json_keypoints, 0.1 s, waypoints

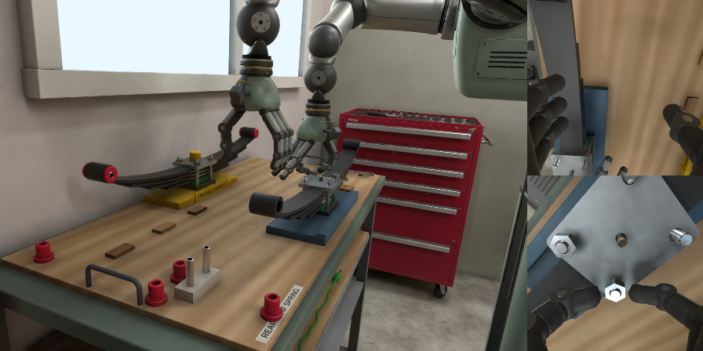R 408 62 104, -1 -1 -100, 63 77 -1, 23, tips 0 -22 129, 23 101 131, 0 19 130, -23 98 134. L 456 319 190, -1 0 -100, 100 0 -1, 93, tips 0 56 145, 23 -54 147, 0 -54 147, -23 -54 147. Base. Camera 150 967 343, 39 -89 -26, -91 -41 5
{"right": {"points": [408.8, 63.1, 223.6, 393.9, 45.1, 103.9, 421.3, 78.7, 103.3], "thumb": [0.0, -21.6, 129.0], "index": [23.0, 101.0, 130.7], "middle": [0.0, 19.4, 130.3], "ring": [-23.0, 97.6, 133.5]}, "left": {"points": [456.4, 318.5, 309.6, 512.0, 318.9, 189.3, 399.4, 319.2, 189.9], "thumb": [0.0, 56.2, 144.9], "index": [23.0, -54.1, 147.0], "middle": [0.0, -54.0, 147.0], "ring": [-23.0, -54.0, 147.0]}, "base": [0.0, 0.0, 0.000]}

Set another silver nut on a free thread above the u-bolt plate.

{"right": {"points": [405.7, 34.8, 244.7, 395.9, 16.2, 124.2, 418.6, 57.3, 125.2], "thumb": [0.0, -23.2, 128.3], "index": [23.0, 102.3, 129.5], "middle": [0.0, 21.4, 130.3], "ring": [-23.0, 104.6, 127.5]}, "left": {"points": [456.2, 318.4, 309.7, 512.2, 318.9, 189.4, 398.9, 319.3, 190.0], "thumb": [0.0, 56.9, 144.8], "index": [23.0, -53.8, 146.9], "middle": [0.0, -53.7, 146.9], "ring": [-23.0, -53.6, 146.9]}, "base": [-0.3, -0.3, 0.000]}
